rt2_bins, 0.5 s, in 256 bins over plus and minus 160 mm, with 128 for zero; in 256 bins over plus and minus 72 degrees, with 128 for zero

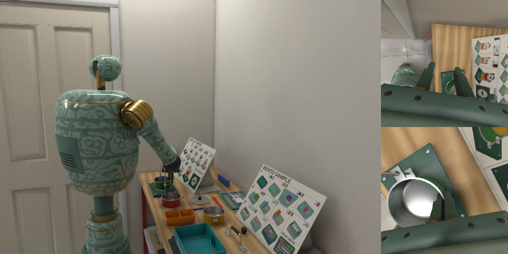R 459 -55 910, 15 12 -98, 62 -79 0, 3. L 426 225 1119, 39 -1 -92, 61 -75 27, 39. Base. Camera -785 -1116 1539, 80 58 -17, 59 -81 0

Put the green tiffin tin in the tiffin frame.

0 128 128 128 128 128 128 202 128 128 128 128 128 128 164 128 128 128
